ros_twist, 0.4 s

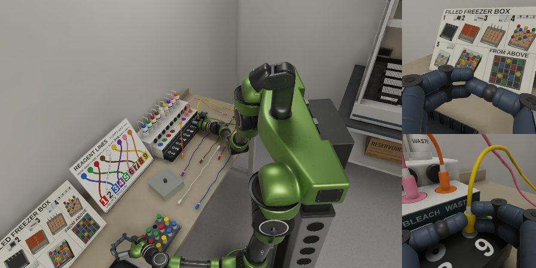R 339 -874 859, 39 -92 -5, -91 -40 8, 4, tips 0 -10 125, 12 10 129, -12 11 130. L 688 94 953, 100 -9 -2, -9 -99 -7, 0, tips 0 5 128, 12 -4 131, -12 -4 131. Base. Camera 234 731 2121, 4 -75 -67, -100 1 -7

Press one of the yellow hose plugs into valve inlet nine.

right_twist: {linear: {x: -0.002, y: -0.001, z: 0.007}, angular: {x: 0.00, y: 0.00, z: 0.00}}
right_gripper: {position: 0.000}
right_thumb: {thumb_x: 0.000, thumb_y: 0.000, thumb_z: 0.000}
right_index: {index_x: 0.000, index_y: 0.000, index_z: 0.000}
right_middle: {middle_x: 0.000, middle_y: 0.000, middle_z: 0.000}
left_twist: {linear: {x: 0.000, y: 0.001, z: 0.000}, angular: {x: 0.00, y: 0.00, z: 0.00}}
left_gripper: {position: 0.000}
left_thumb: {thumb_x: 0.000, thumb_y: 0.000, thumb_z: 0.000}
left_index: {index_x: 0.000, index_y: 0.000, index_z: 0.000}
left_middle: {middle_x: 0.000, middle_y: 0.000, middle_z: 0.000}
cmd_vel: {linear: {x: 0.000, y: 0.000}, angular: {z: 0.000}}
